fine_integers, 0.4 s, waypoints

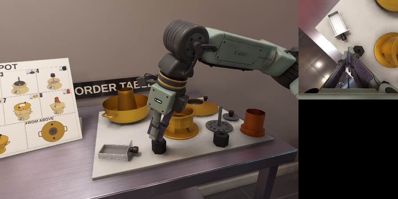R 577 259 95, 25 21 -95, 64 -77 0, 0. Camera 208 378 333, 90 -26 -34, -30 -95 -5
57724,25911,9473,-28145,-10161,-4660,0

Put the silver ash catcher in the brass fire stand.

58421,26684,9168,-27722,-11605,-4139,3800
